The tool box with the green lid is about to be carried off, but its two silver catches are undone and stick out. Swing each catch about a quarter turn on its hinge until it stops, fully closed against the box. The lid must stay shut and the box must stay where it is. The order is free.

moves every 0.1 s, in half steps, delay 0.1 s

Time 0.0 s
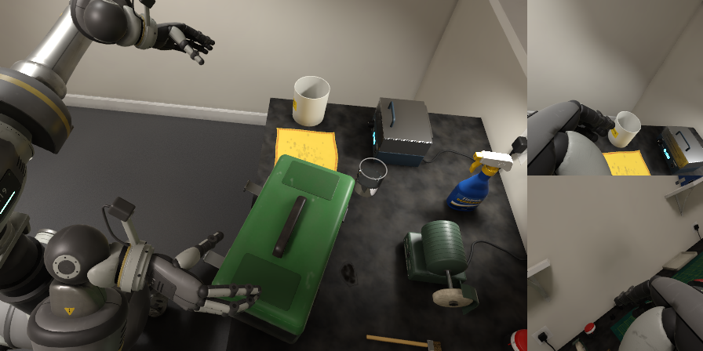C553 R487619301578537550555498416080t513490603i518589604m503590605r489590602l476588586e426665250 L466616420583552480491477403080t513510603i518411604m503411605r489410602l476412586e390618467

hold
Lt506497501i500497499m500499500
Lt531478501i501492497m500492499r500497499
Lt549452489i503479488m500481496r499489496l498496498
Lt543430472i504474481m500470487r497477487l495492494
Lt510425460i504477481m500471483r496474483l492487488
Lt488446469m500484489l492488488
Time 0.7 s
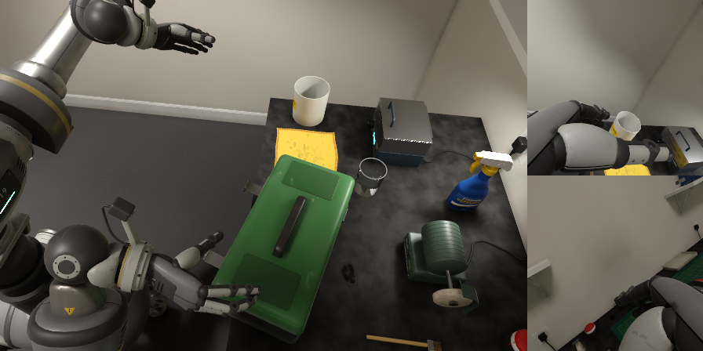C553 R487619301578537550555498416080t513490603i518589604m503590605r489590602l476588586e426665250 L466616420583552480491477403064t562469595i520393594m503391601r488398598l475410584e390618467

Li501496496m500491492r498491492l495494494
Lt492492495i500501500m501497497l497497497
Lt496498499i499515508m501507505r500503502l499500499
Lt501501501i498534509m501530513r502519511l501507504
Lt503503503i498543501m500546508r503539511l504524508
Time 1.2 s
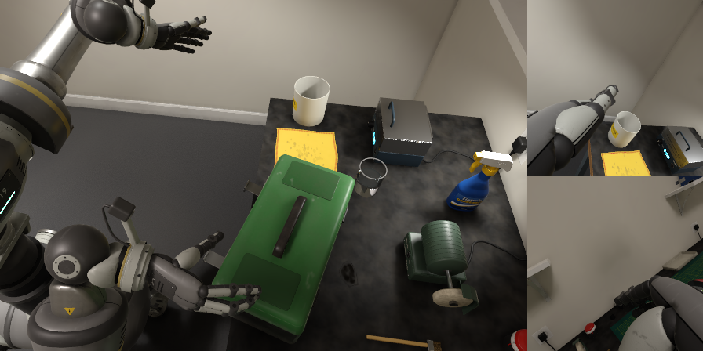C553 R487619301578537550555498416080t513490603i518589604m503590605r489590602l476588586e426665250 L466616420583552480490477403018t551415564i521392593m504378592r485382586l467401576e390618467

Lt503504503i498532493m500544498r503541504l505536503
Li499516493m500527494r502532496l504530497
Lr501516495l502517495
Lm500504499
Lr500504498l501503498
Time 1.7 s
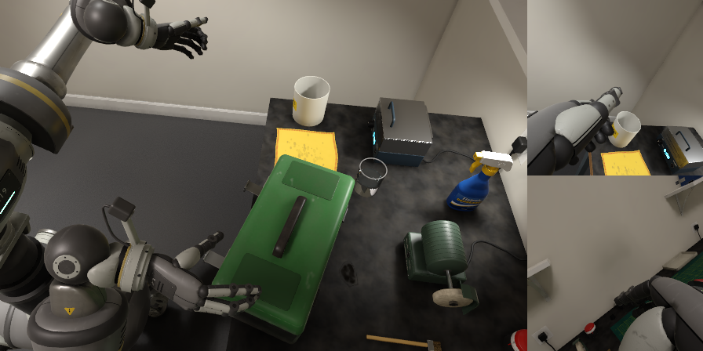C553 R487619301578537550555498416080t513490603i518589604m503590605r489590602l476588586e426665250 L466616420583552480490477403000t553419567i519432589m504428594r489431591l473440579e390618467

R497506510497500499500 L512500498500504496500l501502498
R490514525495498498500 L534502494500510489500
R486524542490496497500 L554508490503516484500
R481530556488496496500 L567512490505522479500
R478532562486494497500 L569516489505526474500
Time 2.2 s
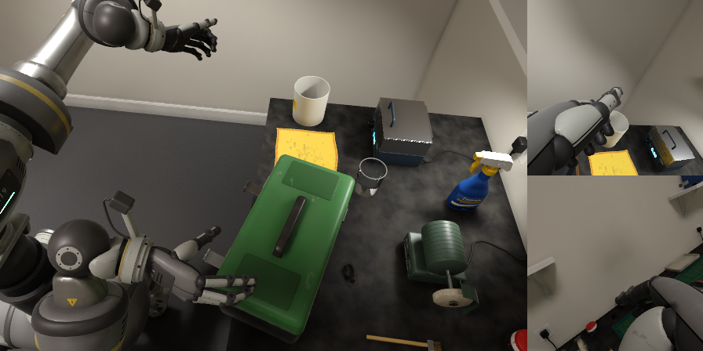C553 R485622306578538550556494417080t513490603i518589604m503590605r489590602l476588586e426667252 L473616418585546474482479404000t554420567i519432589m504429594r489434589l474442577e391620467

R477532562486494497500e509506522 L567520490507528474500
R474532561485494495500e509504522 L562522489510528475500
R474530561485494495500e509506529 L556524489510526477500
R473530564486494497500e508506533 L551526493513526478500
R473530564486494497500e509506535 L549530494514526480500
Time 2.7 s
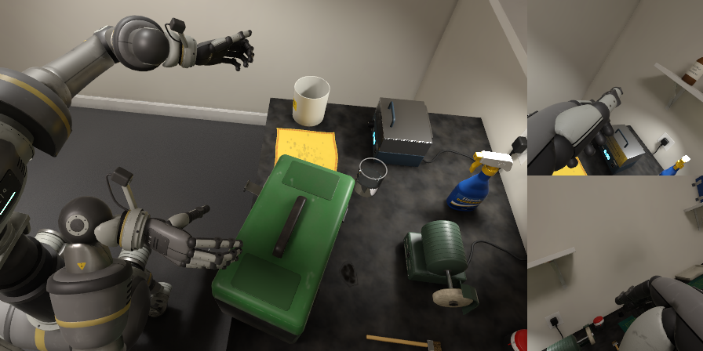C553 R479631323577542548559481422080t513490603i518589604m503590605r489590602l476588586e428669260 L490621414584530455455493411000t554420567i519432589m504429594r489434589l474442577e395644465

R475530563487494494500e509506535 L548532490514526480500
R476532560487494494500e510506537 L545532489516526479500
R476532560486494497500e509506540 L541530491519526482500e498530490
R475530563486494497500e507504542 L539530490520526484500e507536485
R475532563486494497500e507504542 L538528488520526484500e514538480
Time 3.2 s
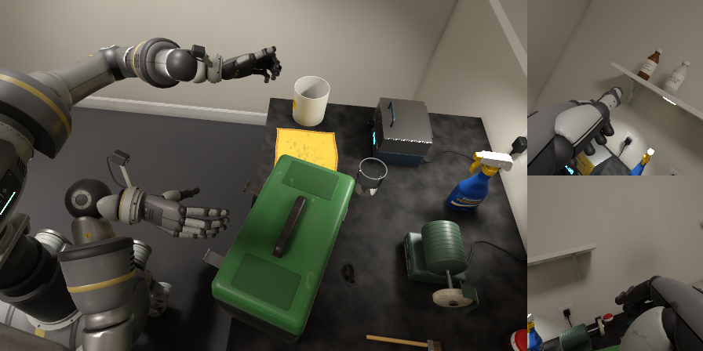C553 R471640342576545546563467429080t513490603i518589604m503590605r489590602l476588586e431671272 L504630411575523438434519428000t554420567i519432589m504429594r489434589l474442577e395657461

R477534562486494497500e505504541 L539530485521526483500e517528483
R478534562488492496500e505504541 L539528483522526485500e522510490
R478534562487492494500e503504542 L534526483525524486500e524494495
R480536561485494495500e492518548 L533524479525522488500e527472503
R483536562486494497500e477536552 L534522476526522490500e531448509
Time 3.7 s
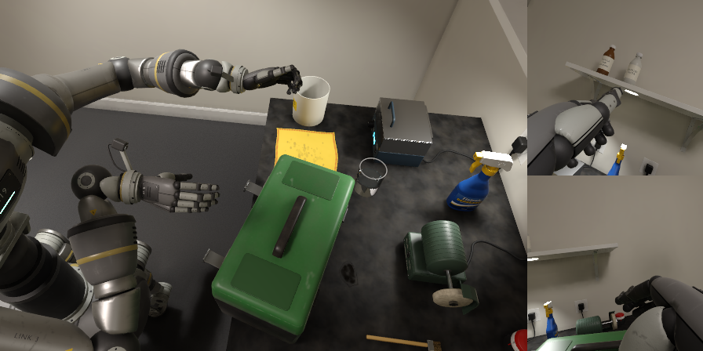C553 R465649357576547545565457437080t513490603i518589604m503590605r489590602l476588586e432672282 L513637407563527427424540449000t554420567i519432589m504429594r489434589l474442577e400660458

R485534555489494498500e476536543 L531520480524520491500
R488530543490494497500 L523516483521516492500
R490528536492496497500 L521514481519514495500
R492526535492496497500 L521514481518512497500
R494524534493496498500e489512521 L520512484516510498500
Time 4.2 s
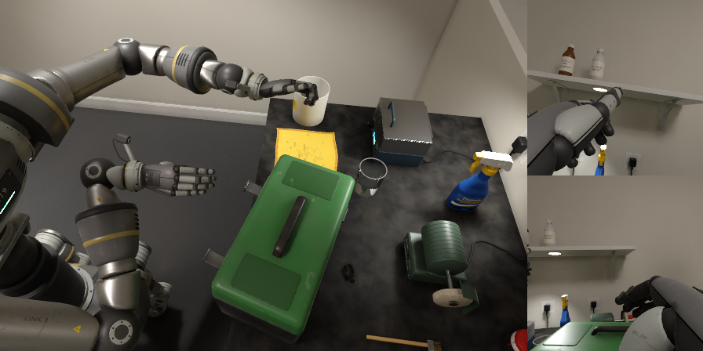C553 R462658371575550543566448446080t513490603i518589604m503590605r489590602l476588586e428678292 L520643401552538424421555473000t554420567i519432589m504429594r489434589l474442577e408646460

R495524532493496498500 L517514483516510498500
R494526530493496498500 L517514483518510497500
R494530534492496497500 L521514477520512497500
R497538542490494497500e480518525 L527518469525514497500
R499548548489494498500e472528528 L530520461531514497500
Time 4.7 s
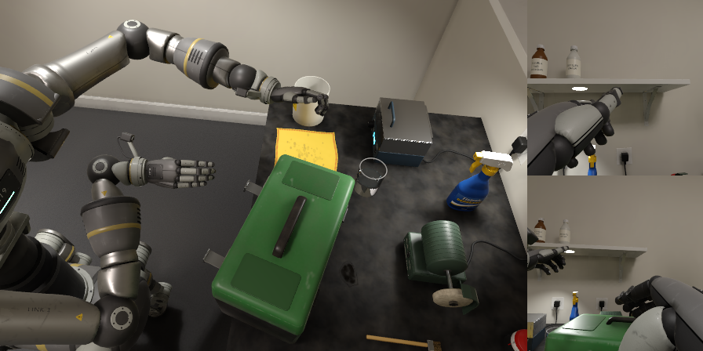C553 R460665380575551543566443452080t513490603i518589604m503590605r489590602l476588586e426680298 L525646396546549426421561491000t554420567i519432589m504429594r489434589l474442577e416633458

R499552548488494496500e466530530 L533522457533514498500e554442462
R501556547488494496500e465528526 L532524456534514500500
R504558544488494496500e472520523 L532524454535512502500
R505560541490494495500e470522522 L530532450535512502500
R510564537490494497500e471518520 L533534447535512502500
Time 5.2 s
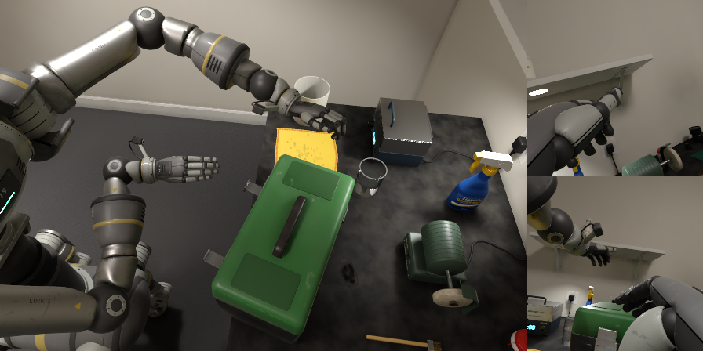C553 R460681394574553540567435464080t513490603i518589604m503590605r489590602l476588586e416689307 L534654383537571441423559523000t554420567i519432589m504429594r489434589l474442577e434616444

R512566532489494498500e475514518 L531538446536510504500
R515564528488494496500e472516517 L528542444536506504500
R517568523490494497500 L526550445536506505500
R520568520490494497500 L528556444536506505500
R518560514492496497500e480508516 L523556448534504504500
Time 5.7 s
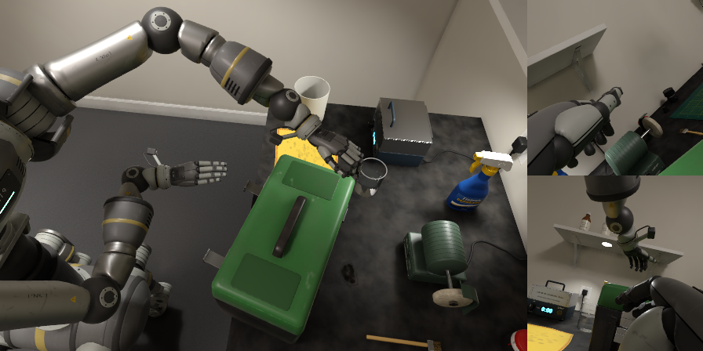C553 R465699402574555539566430474080t513490603i518589604m503590605r489590602l476588586e410692312 L542666369530589465424544547000t554420567i519432589m504429594r489434589l474442577e448607421

R514548510493496498500e477512513 L514548458526502505500
R508532505 L510532475517500504500
L505516490
R501502502 L499506498502500499500
L498500501
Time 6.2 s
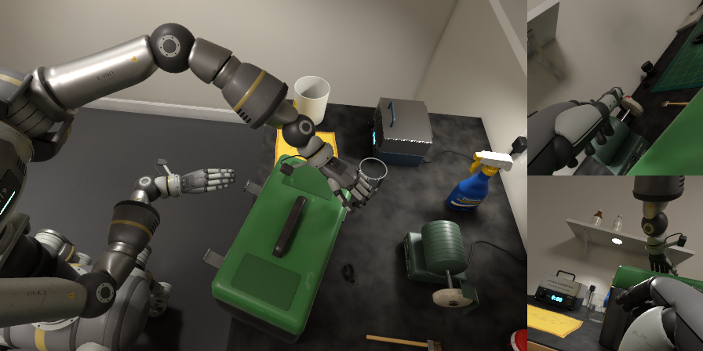C553 R467709404573556538566428479080t513490603i518589604m503590605r489590602l476588586e406693314 L545676362527594480423533555000t554420567i519432589m504429594r489434589l474442577e452607409

hold
R512514493 L500510500
R537540484 L500532500
R552548480 L501548502
R547528482 L499550503
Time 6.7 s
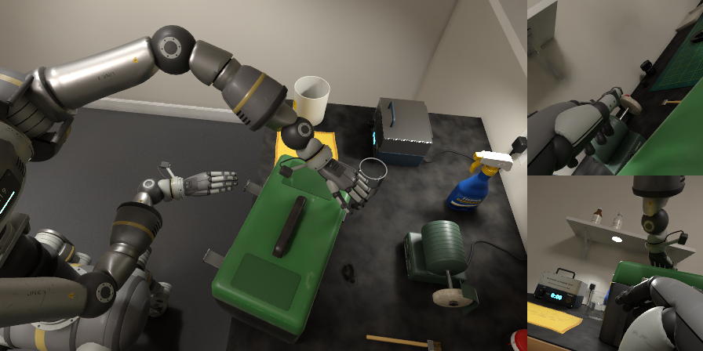C553 R471713402573556538566428479080t513490603i518589604m503590605r489590602l476588586e407693314 L545679362527594480424534555000t554420567i519432589m504429594r489434589l474442577e452609410

R531498486 L495538504500500500500
R514472492 L493526503
R506454498e515492488 L493518503e500508504
R507448497e518490487 L491512504e498502505
R514450492e518490487 L491506504e497498510
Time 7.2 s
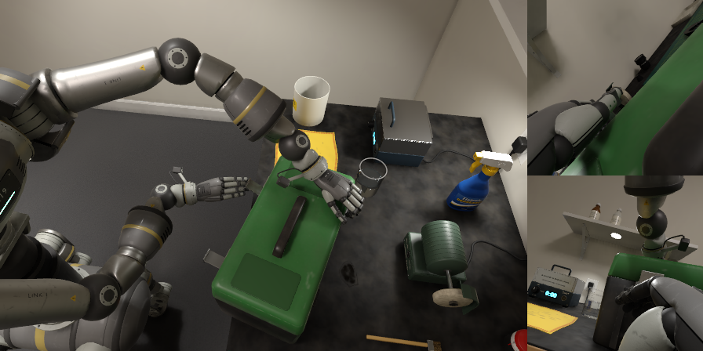C553 R478711400573556538566428479080t513490603i518589604m503589605r489590602l476588586e410691312 L544688363527594480424533555000t554420567i519432589m504429594r489434589l474442577e453617412

R522452490e521490488 L491502504
R527460487m500502500 L493502503
R530470489 L493502503l500502499
R527480487e526480490 L493502503i500501499l500503499
R525486488m500501499e530476489 L491502504i500502499
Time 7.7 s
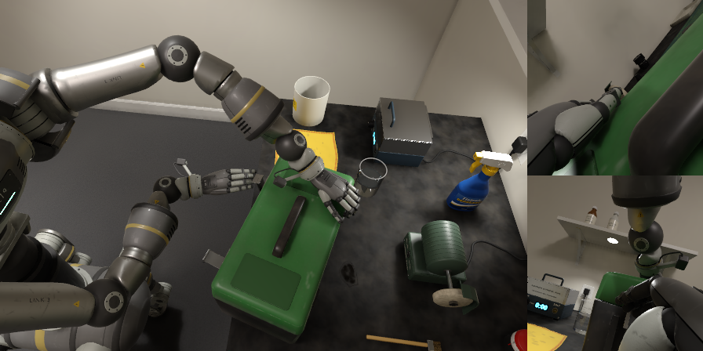C553 R484699397573556538566428479080t513490603i518589604m503590606r489590602l476588586e415688308 L542689364527594481424533555000t554419567i519431589m504429594r489434589l473440577e452616414

R524492489e521482492 L491502504
R522498490m499506498e513490495 L489502504l501504499
R521500492m498509498 L489502504i501504499l501506498
Rm498512498r500504499
R512498493m497514498 L491502504i501507498
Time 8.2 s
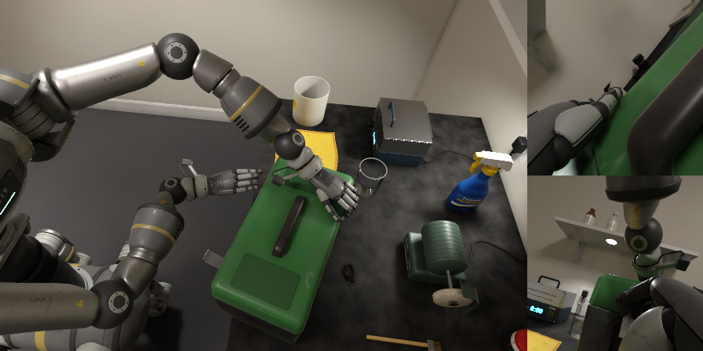C553 R488698395574556538566428479080t513490603i518589604m505581606r491586603l476588586e420685307 L541689364527594481424533556000t554419567i519429589m504429594r489434589l473438578e452615415

Rm497516497r498506498 Ll501508497
Rm496518496r498507498 Li500508498l502509497
R503498497m496519496r498508498 L498502501i500509497l502510497
R482498503m495520495r498508498 L513502495r500501499l502510496
R461502500m495520494r498508498 L516494481i500508497l501509496
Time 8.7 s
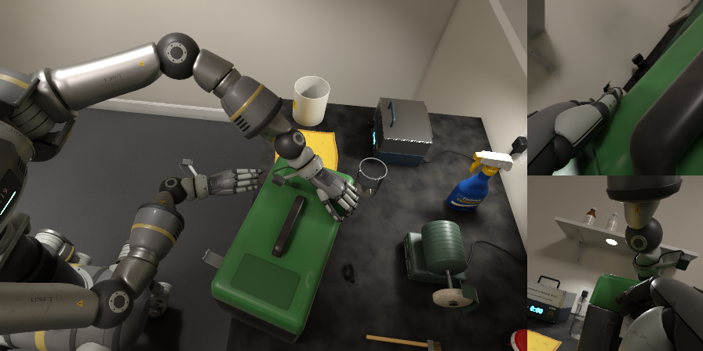C553 R488698396574556538566428479080t513489603i518589604m504583607r490588603l476588586e420685307 L541689364526595481424532556000t554419567i519431589m504429594r489434589l473440577e452615414

R448510488r499502499 L504478464
R443526468m500503499r501497501e481528460 L487470443i500497501l500499501
R440536450m503491503r501496501e479530446 L474472426500500500500i500495502r500499501l499495503
R441542439m503488504r501497501e474530437 L467480414i500495502l499494503
R443544434m502490503e473528433 L464486411e503494484
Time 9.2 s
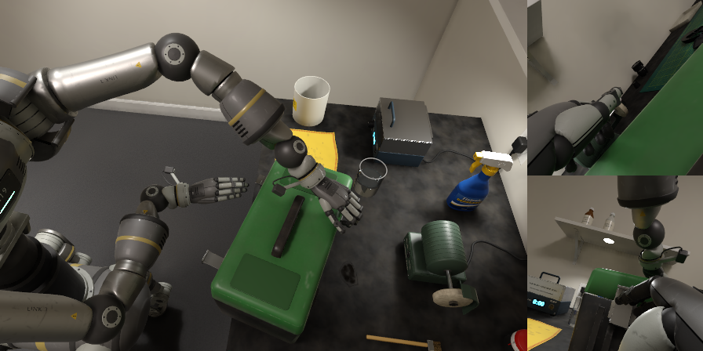C553 R474702389574556538566428479080t513489603i518589604m501600602r489592602l476588586e415691299 L540684352527594481424533556000t554419567i519435587m504429594r489435588l474447575e453611408

R448542432m501495501e473524429 L462492412e505512492
R453540428e472520427 L461500414501500502500e508528493
R459536421e473512424 L461500414e510532486
R462530416e472506421 L458504413
R469522418e475500422 L462510416500500500500
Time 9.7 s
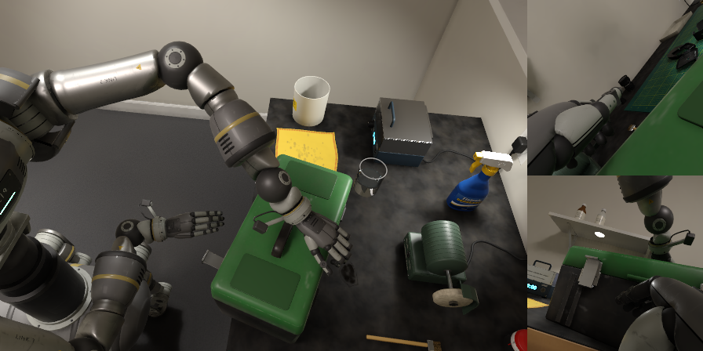C553 R460714370573556538566428479080t513490603i518589604m503590605r490590602l476588586e407697279 L530682328526595481423532556000t554419567i519433588m504429594r489434589l473443577e455615404

R477516421e479494427 L467516425
R486508430e484488435 L475518445
R496500446e490486450 L484520474
R502486465e498488467 L492520495
R501470485e504490481 L495518504
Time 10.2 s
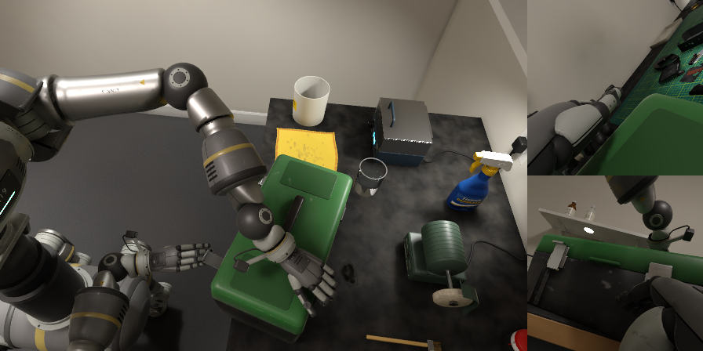C553 R455717350573556538566428479080t513490603i518589604m503590605r490590602l476588586e402695260 L522686312526595481423532556000t554419567i519433588m504429594r489434589l473443577e457621396

R503456497e509490490 L493514505
R507448497e514488492 L491508505
R515448494e516484492 L491504504
R524454491m500502500e517482489 L493502503
R528460489e517482489 L493502503
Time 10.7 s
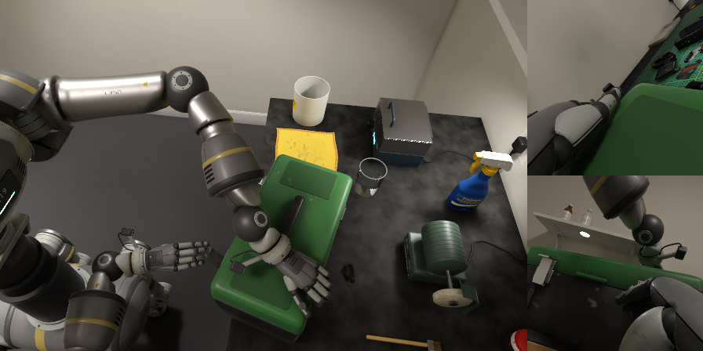C553 R457704347573556538566428478080t513490603i518589604m503589605r490590602l476588586e405690256 L520689312526595481423532556000t553419567i519432588m504429594r489434589l473441577e457623398

R529470487e515484488 L493502505
R529478487e513484489 L493502505t501501501l501502499
R525486488e512486491 L491502505i500502500
R522492491 L491502505l501503499
R521496492m499507498 L489502504
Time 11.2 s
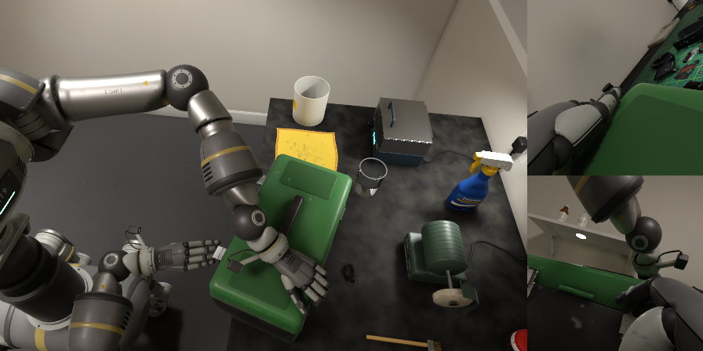C553 R464698344573556538566428479080t513490603i518589604m504584607r490589603l476588586e408687253 L518689313526595481423532556000t554419567i519430589m504429594r489434589l473439577e457623400

R519498493m499509498 L489504504i500504499l500505498
Rm498511497r498504499 L489504504i500505499l500507498
Rm498514497r497505499 Lt501502501i500506498
Rm497516496r497506498 Lt502502501i500507498l501508497
Rm497517496r496507498 Li500508498r500501499l501509497
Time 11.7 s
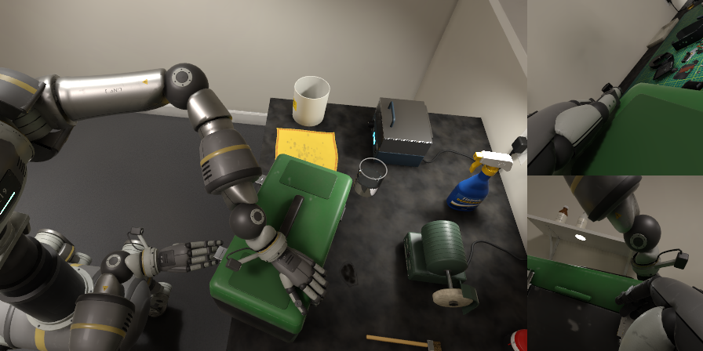C553 R465698344574556538566427479080t513489603i518589604m505581607r492586603l476588586e408687253 L518689313525595481424532556000t554419567i519428589m504429594r489434589l473438578e457623400

R504498499m497519495r496508498 L497502499i500509497
R481496507m496519495r495508498 L512500491l501510496
R456494513m497519495e489512511 L517486489i500508497l501509496
R435496514m498514495r499501500e483518511 L515456494t500501501
R422504504m501495501r502497501e471520502 L510430505t499499500i500498501l500501500
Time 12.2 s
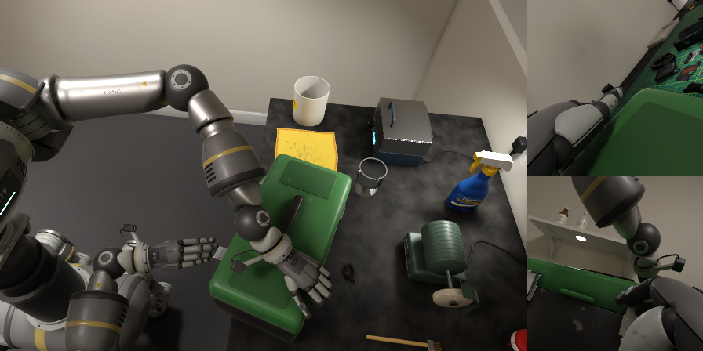C553 R458697346574556538566428478080t513489603i518589604m501601602r487594601l476588586e407689254 L521687312525595481423532556000t555421567i519437586m504429594r489435588l474448574e457622397

R417508484m502489503r502496501e460518485 L503420514i500495502l500496502
R417508463m502489504r502497501e453510466 L497414520l500494503
R423508448e449498451 L492416529
R434508444e453490445 L489424532
R450508448e460486451 L487440528
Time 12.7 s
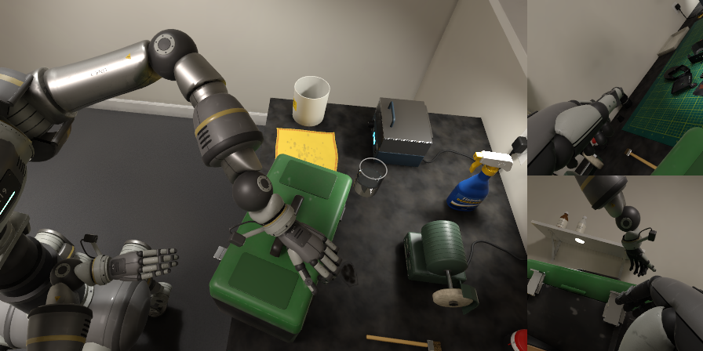C553 R437699337573556538566428479080t513489603i518589604m503590605r490590602l476588586e396692248 L520664317526595481423532556000t554420567i519433588m504429594r489435588l474443576e454605401

R469506463e472488466 L491462521
R487502483 L497482510
hold
hold
R500500500
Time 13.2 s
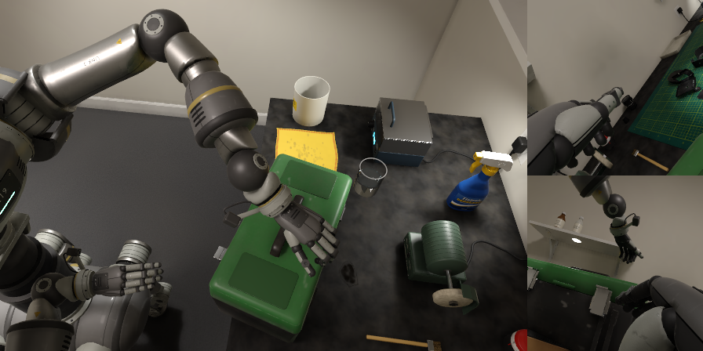C553 R431700331573556538566428479080t513489603i518589604m503590605r490590602l476588586e390689240 L519658321526595481423532556000t554420567i519433588m504429594r489435588l474442576e450598405

L500498500
hold
hold
hold
hold
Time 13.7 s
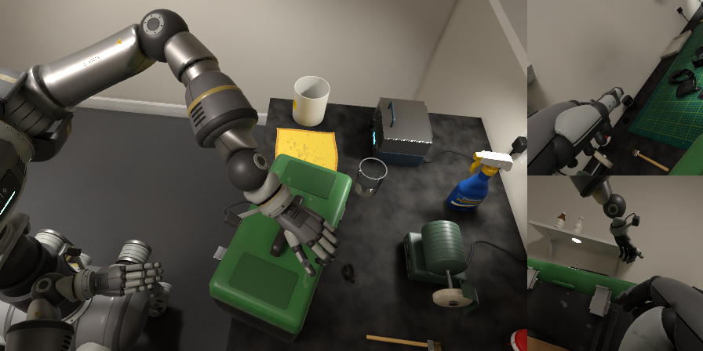C553 R431700331573556538566428479080t513489603i518589604m503590605r490590602l476588586e390689240 L519657321526595481423532556000t554420567i519433588m504429594r489435588l474442576e450598405

hold
hold
hold
hold
hold
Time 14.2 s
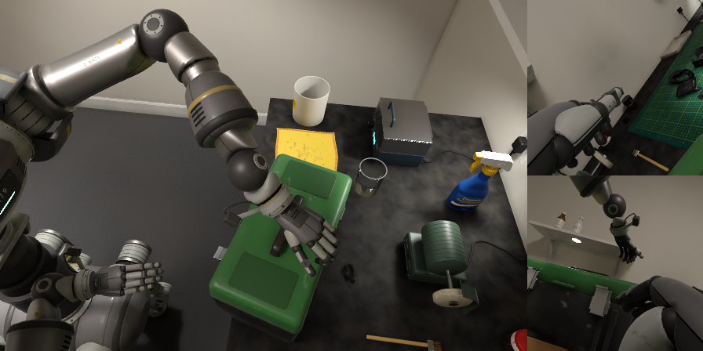C553 R431700331573556538566428479080t513489603i518589604m503590605r490590602l476588586e390689240 L519657321526595481423532556000t554420567i519433588m504429594r489435588l474442576e450598405

done
